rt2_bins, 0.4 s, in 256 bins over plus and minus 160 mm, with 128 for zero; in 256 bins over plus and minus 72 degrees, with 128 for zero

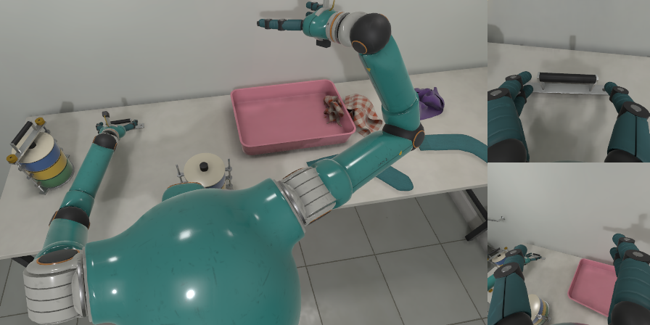R 386 -375 573, 93 21 -29, 20 -98 -9, 126, tips 0 -75 146, 12 74 147, -12 74 147. L 741 121 51, 84 -18 -51, -20 -98 1, 112, tips 0 65 146, 12 -64 147, -12 -65 147. Base. Camera -249 13 987, 54 -24 -81, -39 -92 0

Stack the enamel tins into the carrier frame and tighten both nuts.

0 128 128 128 128 128 128 0 128 128 128 128 128 128 128 128 128 141 126 114 128 128 128 82 128 114 129 128 139 129 128 140 129 128 128 128
